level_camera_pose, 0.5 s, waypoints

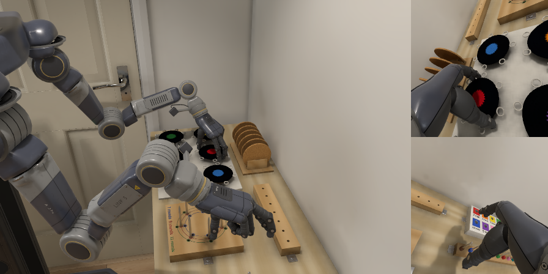R 60 527 508, 20 98 -2, 98 -21 -8, 96, tips 16 -12 123, 24 104 125, 6 106 125, -10 40 66, -21 39 60. L 0 673 1043, 0 100 0, -74 0 67, 93, tips 15 8 124, 24 -99 125, 6 -103 125, -10 -40 62, -21 -39 56. Base. Camera 704, -1 50 86, 100 3 0
R515632377520598498598479492096t500500500i500500500m500500500r500500500l500500500 L500668511500600500426500567093t500500500i500500500m500500500r500500500l500500500 B500500500

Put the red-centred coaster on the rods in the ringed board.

Ri500502500 L500665511500600500426500567078t500492502i500504501m500504501r500497496l500499497
